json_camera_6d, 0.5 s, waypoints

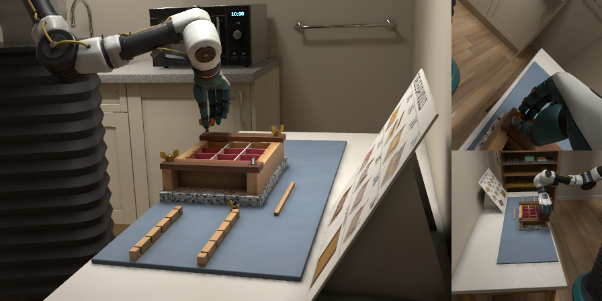R -46 -70 1391, 4 95 30, 10 -30 95, 8, tips 15 34 125, 21 58 126, 3 56 126, -12 50 122, -27 53 110. Base. Camera 387, -4 -97 -24
{"arm": {"position": [-0.046, -0.070, 1.391], "rotation": [-0.994, 0.008, 0.105, 0.098, -0.302, 0.948], "gripper": 0.008, "thumb": [0.015, 0.034, 0.125], "index": [0.021, 0.058, 0.126], "middle": [0.003, 0.056, 0.126], "ring": [-0.012, 0.050, 0.122], "little": [-0.027, 0.053, 0.110]}, "base": [0.000, 0.000, 0.000]}

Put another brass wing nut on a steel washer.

{"arm": {"position": [-0.045, -0.063, 1.394], "rotation": [-0.994, 0.008, 0.105, 0.098, -0.303, 0.948], "gripper": 0.000, "thumb": [0.016, 0.045, 0.121], "index": [0.020, 0.050, 0.123], "middle": [0.004, 0.053, 0.124], "ring": [-0.012, 0.050, 0.122], "little": [-0.028, 0.054, 0.110]}, "base": [0.000, 0.000, 0.000]}
